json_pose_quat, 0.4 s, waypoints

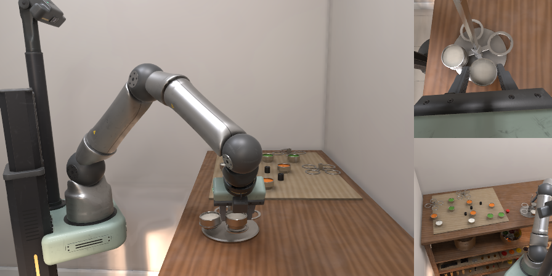R 324 -444 67, 25 52 -82, 90 -44 0, 52. Base. Camera -73 -1094 406, 44 88 -19, 89 -45 -3
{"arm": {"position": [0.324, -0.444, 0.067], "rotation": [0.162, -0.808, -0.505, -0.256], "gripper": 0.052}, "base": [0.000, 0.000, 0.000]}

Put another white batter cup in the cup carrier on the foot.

{"arm": {"position": [0.324, -0.444, 0.053], "rotation": [0.161, -0.808, -0.505, -0.256], "gripper": 0.062}}
